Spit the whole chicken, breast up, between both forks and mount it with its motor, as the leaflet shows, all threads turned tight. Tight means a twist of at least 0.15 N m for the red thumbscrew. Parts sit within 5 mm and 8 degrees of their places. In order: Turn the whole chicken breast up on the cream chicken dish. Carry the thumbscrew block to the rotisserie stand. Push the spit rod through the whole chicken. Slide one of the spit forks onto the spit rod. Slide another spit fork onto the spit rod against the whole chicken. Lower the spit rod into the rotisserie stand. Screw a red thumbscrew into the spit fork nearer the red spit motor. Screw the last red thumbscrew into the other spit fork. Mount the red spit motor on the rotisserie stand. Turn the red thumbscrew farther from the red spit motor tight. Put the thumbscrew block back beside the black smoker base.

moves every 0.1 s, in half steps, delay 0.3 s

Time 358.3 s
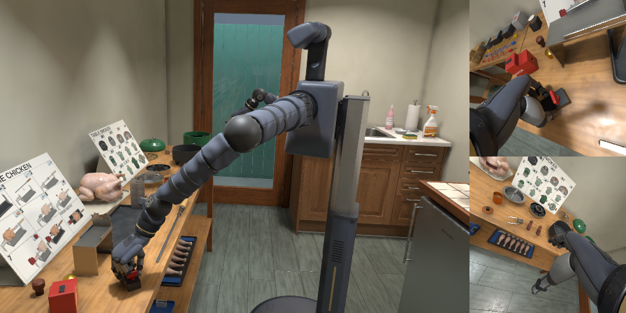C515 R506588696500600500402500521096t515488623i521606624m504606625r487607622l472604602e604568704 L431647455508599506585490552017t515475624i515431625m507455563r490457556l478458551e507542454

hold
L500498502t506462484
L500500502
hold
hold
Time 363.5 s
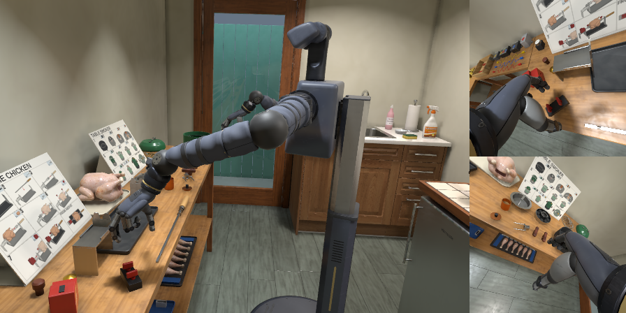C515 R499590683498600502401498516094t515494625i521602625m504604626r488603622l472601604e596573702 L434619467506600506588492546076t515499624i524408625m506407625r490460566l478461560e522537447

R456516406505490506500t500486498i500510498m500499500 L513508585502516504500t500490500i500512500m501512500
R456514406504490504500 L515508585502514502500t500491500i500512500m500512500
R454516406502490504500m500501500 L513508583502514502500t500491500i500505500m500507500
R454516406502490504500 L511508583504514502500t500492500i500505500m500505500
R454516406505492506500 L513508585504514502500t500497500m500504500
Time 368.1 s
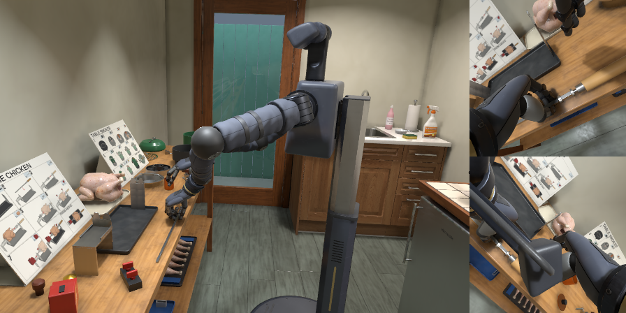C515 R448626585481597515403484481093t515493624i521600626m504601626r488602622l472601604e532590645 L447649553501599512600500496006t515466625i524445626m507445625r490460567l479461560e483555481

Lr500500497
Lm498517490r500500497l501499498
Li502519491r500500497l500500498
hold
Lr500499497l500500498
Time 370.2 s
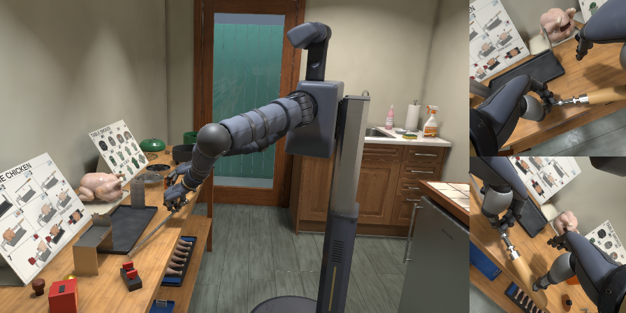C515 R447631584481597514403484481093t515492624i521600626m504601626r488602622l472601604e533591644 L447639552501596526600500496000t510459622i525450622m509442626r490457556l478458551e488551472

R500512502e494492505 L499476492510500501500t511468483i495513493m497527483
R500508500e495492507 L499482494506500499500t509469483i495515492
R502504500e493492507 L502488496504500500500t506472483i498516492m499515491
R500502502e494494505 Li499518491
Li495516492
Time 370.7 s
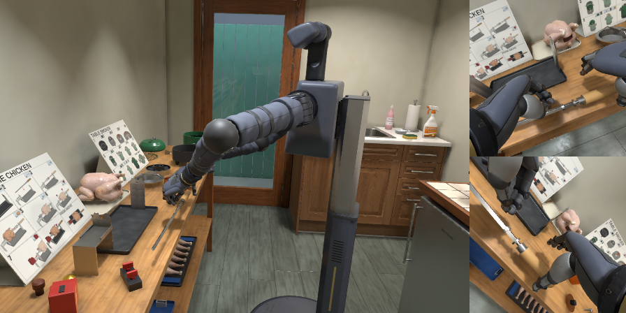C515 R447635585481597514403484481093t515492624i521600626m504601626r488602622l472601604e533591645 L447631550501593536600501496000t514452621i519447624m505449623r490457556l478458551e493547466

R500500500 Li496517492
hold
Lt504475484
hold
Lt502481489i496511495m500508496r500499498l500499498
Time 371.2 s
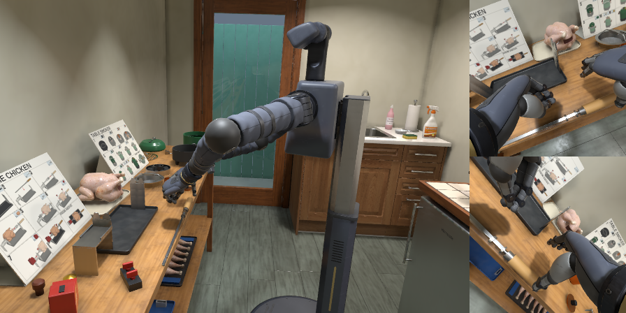C515 R447635585481597514403484481093t515492624i521600626m504601626r488602622l472601604e532590645 L447630550501593537600501496000t516449620i525449624m505452622r490457556l478458551e494546465

Lt501486492i497509497m499506498l500500499
R498494498 L504504502494500501500t499494495i498504498m499501499r500501500l500501500
R496488496 L508510501486500499500t497510500i499493501m499491502r500501504l501501503
R495484494 L510514501482498500500t497523503i501485502m500483503r500502507l501503509
R495486494e486484501 L510514501482498500500t497524504i501485502m500482504r500502507
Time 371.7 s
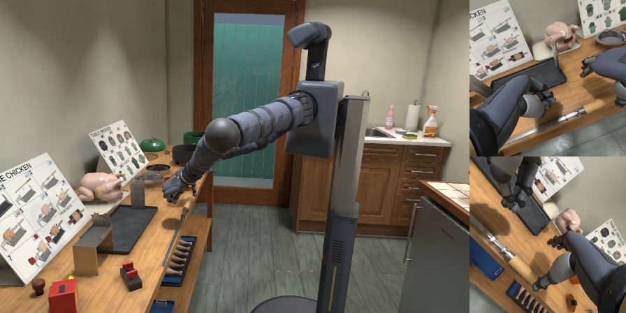C515 R447635584481597514403484481093t515492624i521600626m504601626r488602622l472601604e532590645 L447630550501593537600501496000t516449620i526449625m505452622r490456555l478458550e494546465

R495486492500498500500e482478504 L512516503482500500500t498518504i500490501m500487503r500501504
R495484494e484478504 L510514503484500500500t500507501i498496500m500495501r500500502
R497484494e486480501 L510516503484500500500r500500502l501500501
R495484494e486480501 L510518501486500499500t501500500m501500499r500500502
R495486492e486480501 L506522501490500499500i500500499r500500502
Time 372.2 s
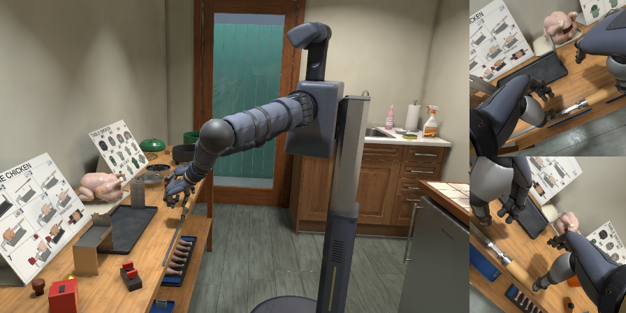C515 R446632583481597514403484480093t515492624i521600626m504601626r488602622l472601604e529587645 L450634550500598521600500497026t513474624i526433627m505433626r490459563l478461559e490548469

R495486494e486480501 L502524500t501499501
R498488496e488482503 L500522498498500500500t501499501i499501499r500501501
R498492496e490482503 L502518500
R498494498500498500500e490484503 L502510502
Re492486503 L500504500
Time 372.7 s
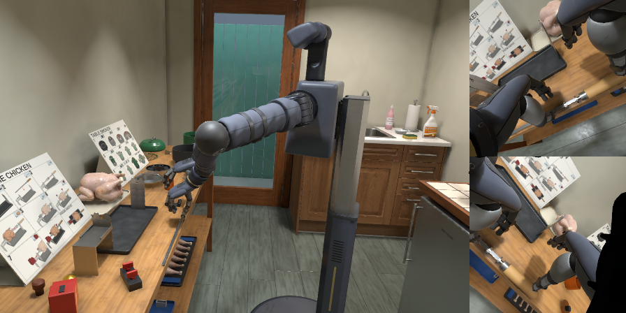C515 R445628581481597514403484480093t515492624i521600626m504601626r488602622l472601604e525581646 L451640549501599512600500497026t514474624i525433625m506433625r490459565l479461560e486550474

R500498500
hold
hold
hold
L502510500
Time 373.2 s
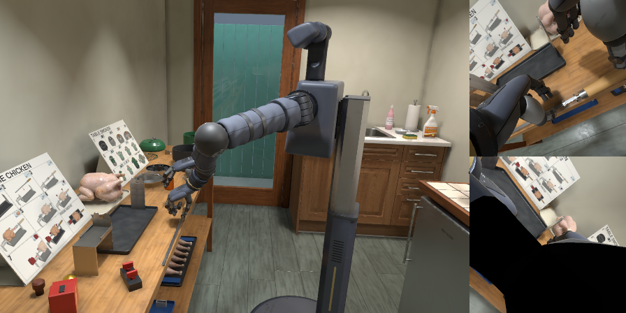C515 R444626581481597514403484479093t515492624i521600626m504601626r488602622l472601604e523577646 L451642550501599512600500497025t515473624i523433625m506433625r490460566l479461560e486551475

L502518500
L502522500500498500500
L500522500
L500520500
L500516502
L500510500
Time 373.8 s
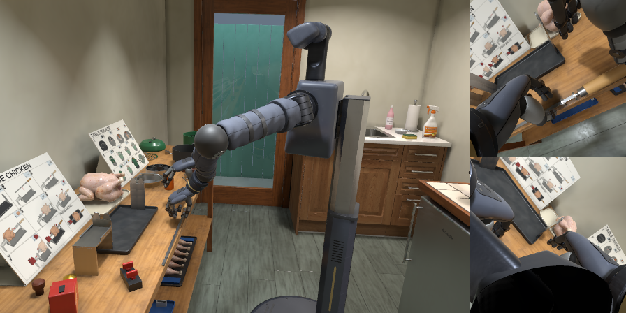C515 R444626581481597514403484479093t515492624i521600626m504601626r488602622l472601604e523577646 L451645549501599512600500498025t515473624i523433625m506433625r490460566l479461560e486553476

L500504500
hold
hold
hold
Lt500496500i500503500m500503500
Lt500495500i500504500m500504500
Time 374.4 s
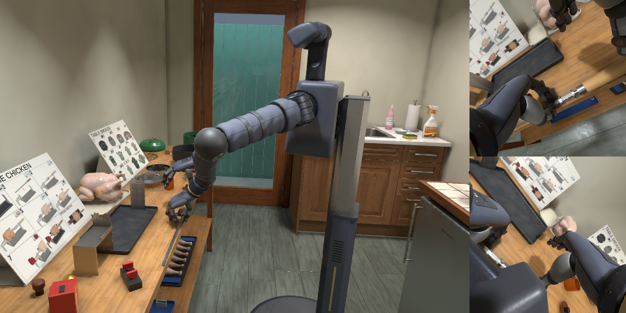C515 R444626581481597514403484479093t515492624i521600626m504601626r488602622l472601604e523577646 L451649549500599512600500498025t515473624i523433625m506433625r490460566l479461560e485555477

Lt500495500i500504500m500504500
Lt500495500i500504500m500504500
Lt500498500i500504500m500504500
Lt500500499i500504500m500504500
Li500505500m500504500
Lt500501500i500505500m500504500
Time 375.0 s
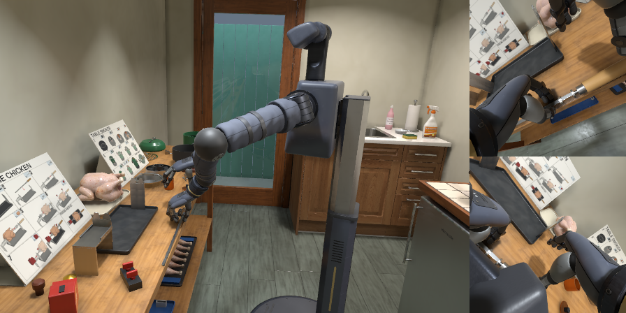C515 R444626581481597514403484479093t515492624i521600626m504601626r488602622l472601604e523577646 L451649549500599512600500498015t515468625i524439625m506438625r490460566l479461560e485555477

Li500505500m500504500
Lt500501500i500505500m500504500
Lt500501500i500505500m500504500
Li500501500m500504501
Lt500496500i499503499m500500499
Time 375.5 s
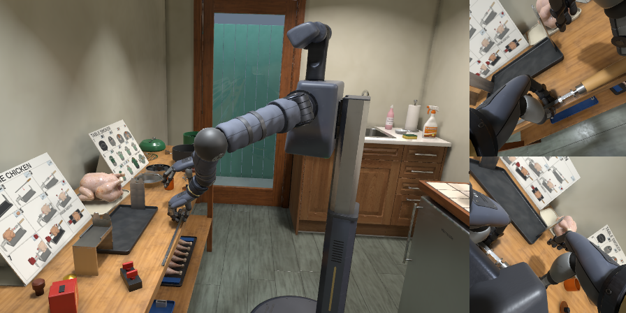C515 R444626581481597514403484479093t515492624i521600626m504601626r488602622l472601604e523577646 L451649549500599512600500498009t515469624i524446626m506444625r490460566l479461560e485555477

Lt502481494i498509496m500506496r500500498l500500498
Lt504468486i496516492m499512492r500500497
L500500500t505463481i495520490m498516491r500500497l501500497
Lm498515491r500500497
Lt505464482i496522489m497516490r500500497l501499497
Lt505465482m498517490r500500497
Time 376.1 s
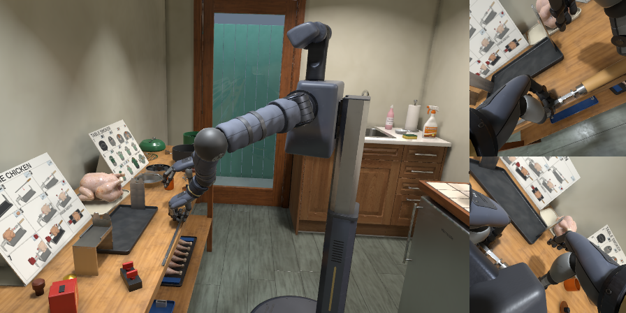C515 R444626581481597514403484479093t515492624i521600626m504601626r488602622l472601604e523577646 L451649549501599512600500498002t515466624i523449625m507448624r490460564l479461558e485555477

Lr500500497l500500498
Li494520490r500499497l500500498
L498500500
L490500501500502500500
L482500500i494520489r499499498l500499498
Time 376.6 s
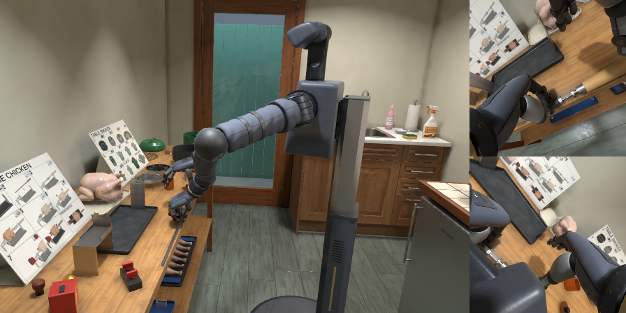C515 R444626581481597514403484479093t515492624i521600626m504601626r488602622l472601604e523577646 L451649549500599512600500498001t515465624i524449625m506449624r490460560l479460554e486555477

L476500500500502502500
L476500502500502500500
L478498502500502500500r500498499l500499499e491492509
L482498500
L488500499500502500500
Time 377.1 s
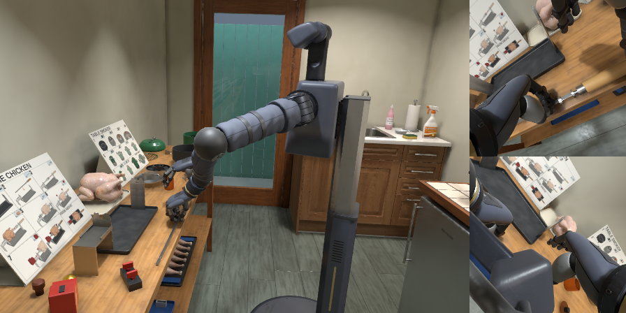C515 R445626581481597514403484479093t515492624i521600626m504601626r488602622l472601604e523577646 L448649549500599512600500497001t514466624i523449625m505449624r490459556l479459552e485555478

hold
hold
hold
hold
R500502502 L500494500502500500500
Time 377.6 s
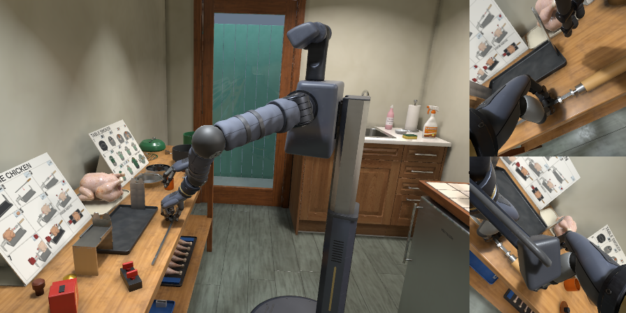C515 R444626581481597514403484479093t515492624i521600626m504601626r488602622l472601604e523577646 L444649550501599512600500495001t515465624i523449625m505449624r490457556l478458551e484554479

R500506502 L500488500504500500500
R502510500 L500478498506500501500
R502510498500502500500 L502472498510500501500
R502512500 L502466496512500501500
R500514500 L499464494514500499500
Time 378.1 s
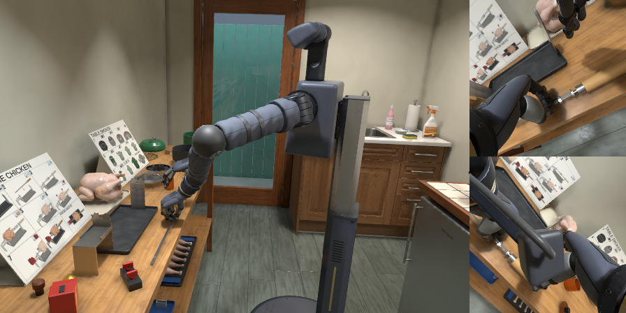C515 R444627581481597514403484479093t515492624i521600626m504601626r488602622l472601604e523578647 L444648550501599514600500495001t515465624i523449625m505449624r490457556l478458551e484553478

R500516500 L499464492514502499500
R502516498 L499464492512502501500
R502516498 L501466492512500501500
R500514500500502500500 L501466492512500499500
R500512500 L501470492512500499500
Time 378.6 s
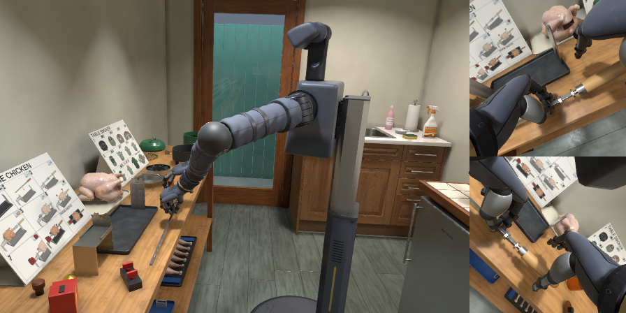C515 R444631581481597514403484480093t515492624i521600626m504601626r488602622l472601604e524579645 L444639549501597525600500495001t515465624i523449625m505449624r490457556l478458551e489549471

R500510500 L501476492510500501500
R500508500 L501482494508500501500
R502506500 L502486496506500499500
L500492498
hold
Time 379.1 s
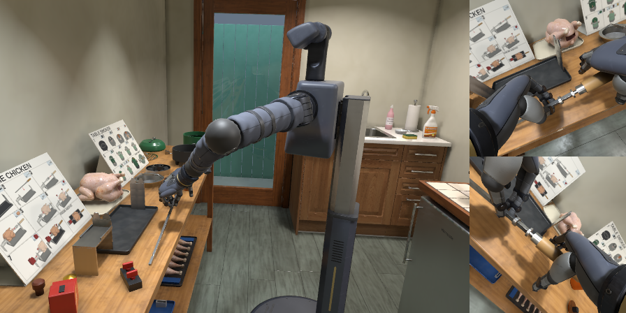C515 R444635580481597514403484481093t515492624i521600626m504601626r488602622l472601604e525581644 L444631547501594535600501495001t514465624i523449625m505449624r490457556l478458551e495546464

hold
hold
Rt519504499i501505498m500485500r500489501l501488505
Ri501491502m500483500r499483502l497485506
Rt517502498i502483503m498490503r496484501l497485505
Rt513500498i503482503m500484498r497483499l498484503
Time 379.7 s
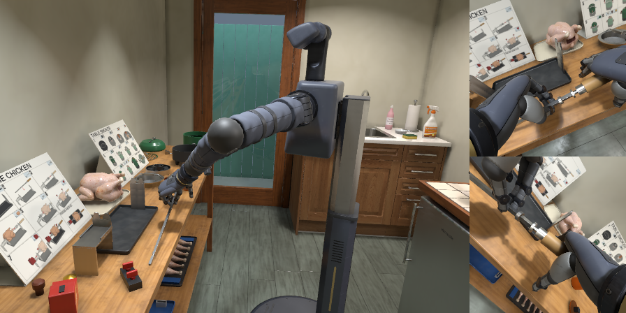C515 R444636580481597514403484481093t515492624i521600626m504601626r488602622l472601604e525581643 L444630546501593537600500495001t514465624i523449625m505449624r490457556l478458551e496545463

Rt511500498i502482501m501484497r499483498l499484502
Rt511500497i501482499m501484496r502484497l500485501
Rt512500497i499482499m501485495r502485496l503485499
Rt512500497i498483497m500485494r502485495l505486498
Ri498486496m500486493r502486494l505487497
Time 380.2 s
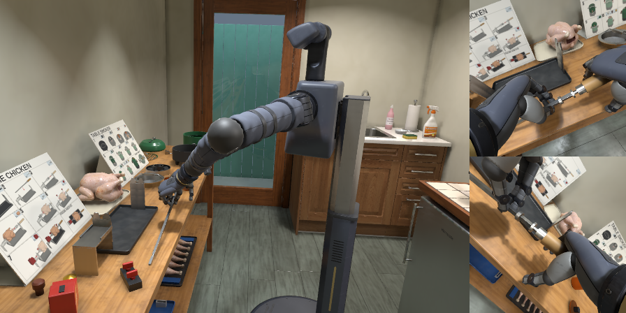C515 R444636580481597514403484481066t541496622i524578630m504575625r484576622l469576611e525581644 L444630546501593537600500495001t514465624i523449625m505449624r490457556l478458551e496545463

Ri499491497m500487492r502486493l505487496
Ri499493497m501487491r502487492l505488495 Lt504464482i494521489m499515491
Ri499494497m501488491r502488491l505488494
Ri499499499m501490494r502490493l501497497
Ri499498498m501490489r502489490l503492494
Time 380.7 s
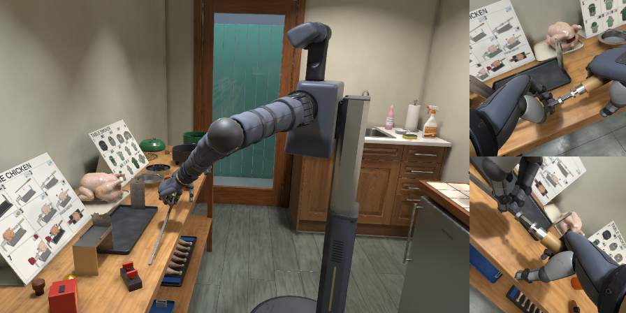C515 R444636580481597514403484481042t556496619i522552625m504553615r488552614l475554609e525581644 L444630546501593537600500495001t514465624i523449625m505449624r490457556l478458551e496545463

Ri500495497m500491489r501490489l505490492
Ri500494496m500491488r501491489l504490492
Rt500498499i499495496m500493488r501492488l505491491
Rt500500499i499496496m500494488r501493488l504494493
Ri499496496m500497491r501495489l504496493
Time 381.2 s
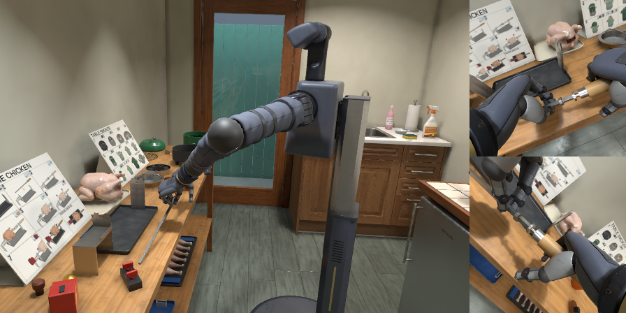C515 R444636580481597514403484481030t556496619i521546622m506535600r491534599l479538599e525581644 L444630546501593537600500495001t514466624i524450625m508448624r490457556l478458551e496545463

Rt500501500i500496496m500500493r500497491l503499495
Ri500496496m500501495r500499493l503500496
Ri500497496m500502495r500500494l502500496 Lt506464482i493519490m497517490
Rt500500499i500498496m500502495r500501495l502500496
Rt504498498i499498496m500502495r499501495l502500496
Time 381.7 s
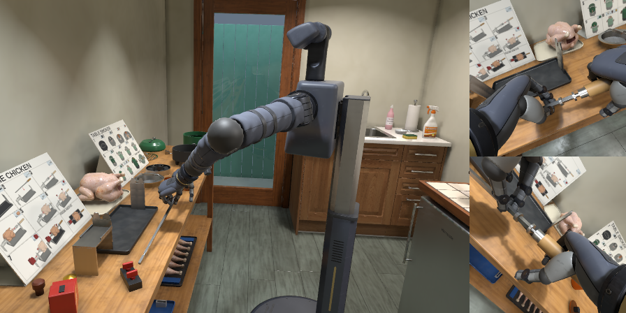C515 R444636580481597514403484481022t557496618i520538615m506527583r492524583l482527587e525581644 L444630546501593537600500495001t514466624i524450625m508448624r490457556l478458551e496545463

Rt500498500i499498496m500502496r499501495l503500496
Rt499498501i500500497m500503497r499503497l501504500
Rt496507503i500498496m500503496r500502496l502501496
Rt495523505i500498495m500504498r500502495l502500495
Rt494534505i499497495m500503500r500501495l503499494
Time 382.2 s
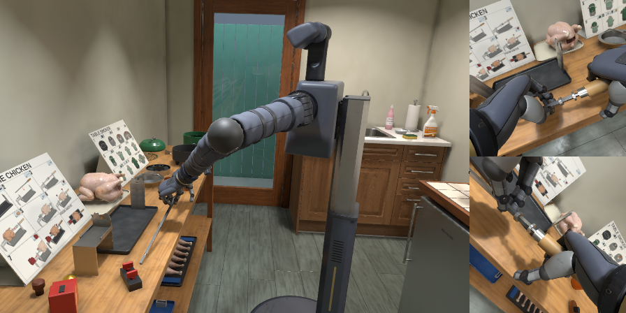C515 R444636580481597514403484481023t559494617i519534608m506531575r492526574l482526580e525581644 L444630546501593537600500495001t514465624i525450625m506448625r490457556l478458551e496545463

Rt496537500i500498495m500502495r499502495l502500495
Rt499541491i500498495m500501493r499502496l502501495
Rt493539486i500499495m500501493r499503496l502501496 Lt507464482i493521489m499517489
Rt491537482i500499496m500501493r499503496l502501496
Rt489532477i500500495m500501492r499503496l501501496
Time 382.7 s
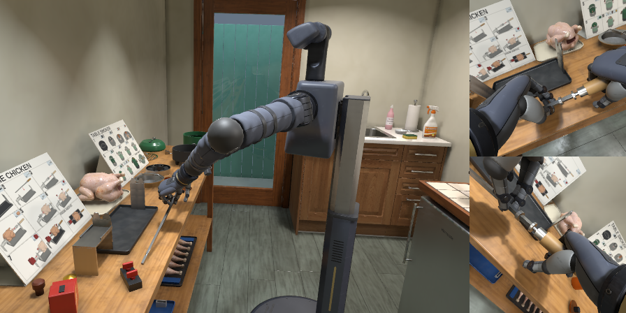C515 R445636580481597514403484481000t551525623i519531601m506535572r492529568l482527574e525582644 L444629546501593537600501495001t514465624i525450625m506448625r490457556l478458551e496545463

Rt489528473i500500496m500501492r499502495l501502496
Rt489523470i500500495m500501492r499502494l501502496
Rt489519469i500500495m500501492r500501493l501502496
hold
Rt497503494i500500495m500503496r500502495l500502497
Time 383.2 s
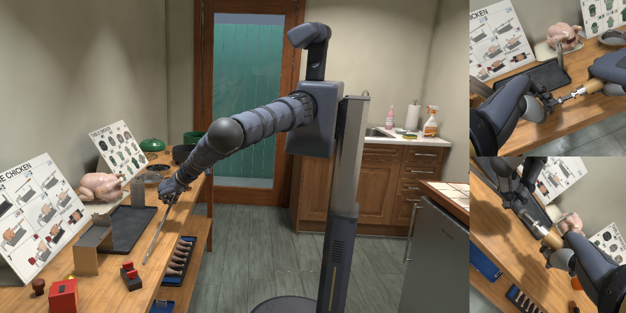C515 R445636580481597516403484479000t541575599i519530593m505537568r490533565l481528568e525582644 L443629546501593537600501495001t514464623i523449626m505447625r490457556l478458551e496545463

Rt500501496i499499494l500502496 Lt507466483i494523488m499519488
Rt500500497i499499494m501503496r500502494l500502496
Rt498501497i499500495m501502495r500501493l499501495
Rt497502495i500501495m501501493r500501491l499501495
Rt496504493i500501496m500501492r500500491l499500494
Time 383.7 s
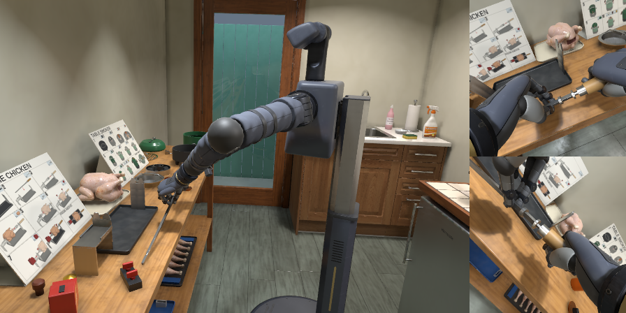C515 R445636581481597516404484478000t536580589i520531586m505539568r491533565l480531564e525581644 L443629546501593537600501495001t514464623i523449626m506447625r490457556l478458551e496545463

R498494500496504500500t495506491i500501496m500500491r499500491l500500493
hold
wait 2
Rt500506494i500501495m500503496r500503497l501503497
Rt498508489r501503497
Rt495508487i500501495m500503496
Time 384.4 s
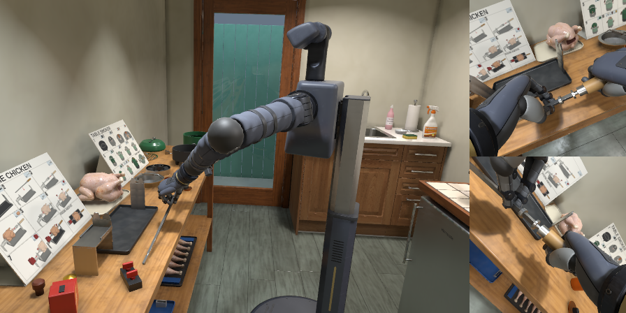C515 R445636581480597516404484479000t535580587i519532580m506537567r490532564l479530562e525581644 L443629546501593538600501495001t515464623i523449626m506447625r490457556l478458551e496545463

Rt493508488i500501495r501502494
R498494498i500501495m500502494r501501493
Ri500501495m500501492r500500491l501502497
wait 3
Rt502502497i500501494m500503495r499502496l499501494
Rt501502495m500502495r498502495
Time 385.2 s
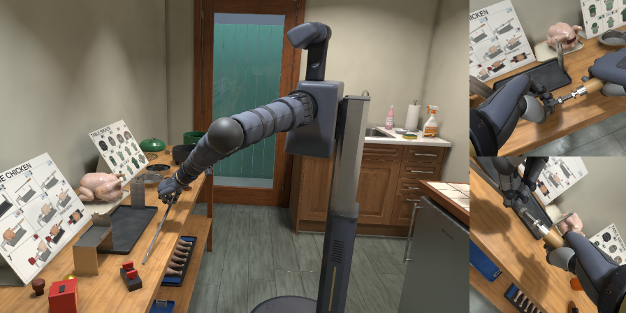C515 R445636581481597516404484478000t534582585i520534577m505539567r491533564l480532563e525581644 L443629546501593537600501495001t515464623i523449626m506447625r490457556l478458551e496545463

Rt500501495m500502494
Rt497500497m500501493r499501493
Rt497500497m501501492r500501492
Rt497501496m501500491r501501491
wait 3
Rt499503502m500503497r499503496l501502495
Rt497504501r499502495
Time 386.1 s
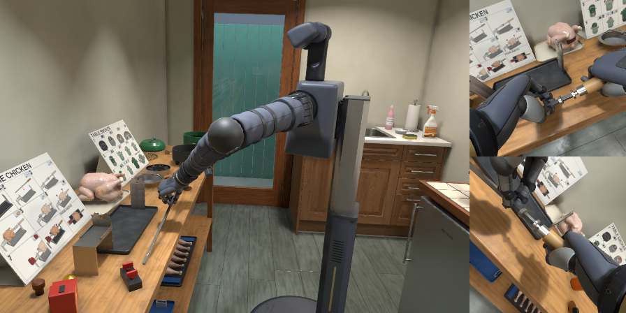C515 R445636581481597516404484479000t536581582i520534576m506538567r491533564l479532563e525581644 L443629546501593537600501495001t515465623i523449626m506447625r490457556l478458551e496545463

Rt496505498i500501495m499503496
Rt495506494m499502494r500501493
Rt494505491m499501493r500501491
Rt495504492m500500491r501501491
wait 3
Rt512487517i500499504m501503496r499502495
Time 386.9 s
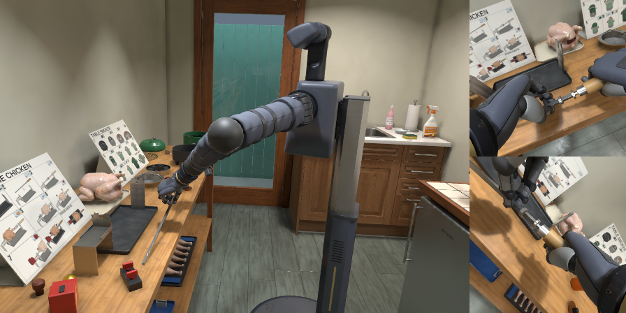C515 R445636581481597516404484478000t535582584i520535576m505538567r491533564l480532563e525581644 L443629546501593537600501495001t515464623i523449626m506447625r490457556l478458551e496545463

Rt516475525
Rt517473523i500499505m502503496
Rt517470514i500499505m502502494r499501493
Rt518466507m501501492r500501492
Rt511466506i500499504m500500491r500501491
Rt503469504i500499504m499500491r501501491
Rt498472501i500499504m498501491r501501491
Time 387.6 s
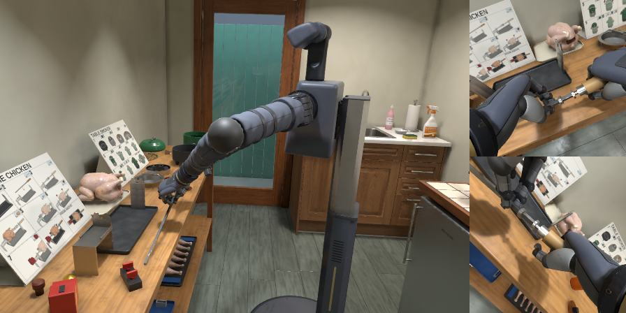C515 R445636581481597516403484480000t554554610i520533582m506539568r490533565l480532563e525581643 L444629546501593538600501495001t515465623i523449626m506448624r490457556l478458551e496545463

Rt498480499i500500504m498501491r501501491
Rt499488499i500500505m499501492
Ri500500505 Lt506467484m498519488
hold
Ri500499494m501504497r499503497l502502496
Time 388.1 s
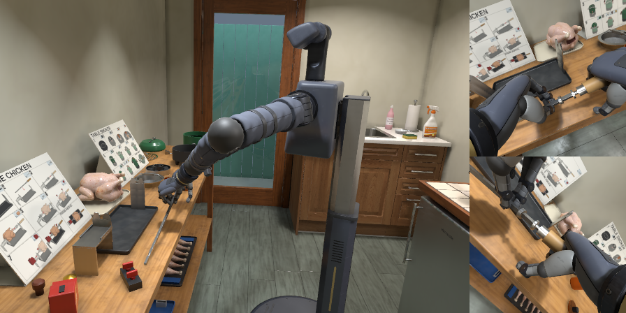C515 R444636581481597516403484480012t563507615i520532589m505537567r491532564l479532563e525581643 L444629546501593538600500495001t515465623i523449626m506448624r490457556l478458551e496545463

Ri499498493m502504498l502502495
Ri499498493
Ri500500494m501503496r500502495
Rm501502494r500501493
Ri500501496m500501492r501501492
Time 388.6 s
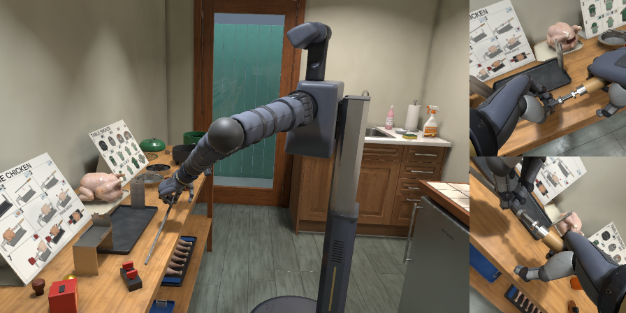C515 R444636581481597516403484480017t562502615i519531588m506538568r490533565l480532563e525581643 L444629546501593538600500495001t515465624i523449626m506448624r490457556l478458551e496545463

Ri500501496m499500491r501501491
hold
hold
hold
Ri501501507m500500508r500501510l501503509
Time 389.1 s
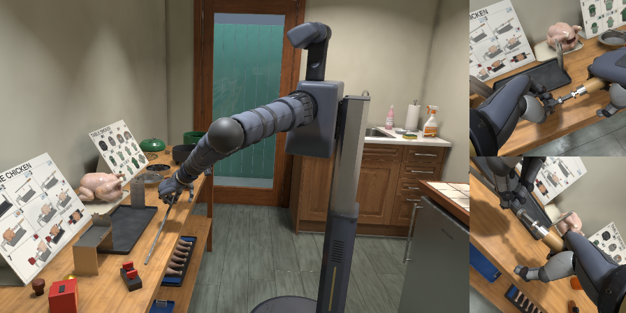C515 R445636581481597516403484480017t562502615i519531580m506538567r491533564l480532563e525581643 L444629546501593538600500495001t515465624i523449626m506448624r490457556l478458551e496545463

Ri502505511m501501509l502503509
Ri501505511m501502510r499502510l500503509
Ri500506510m501503510r498503510l499504509
Ri500503507m500504510r499504510l499505509
Rt500499500i500502506m499505510r499505510l500505509
Rt499498501i500501505m499506510r499506510l500506508
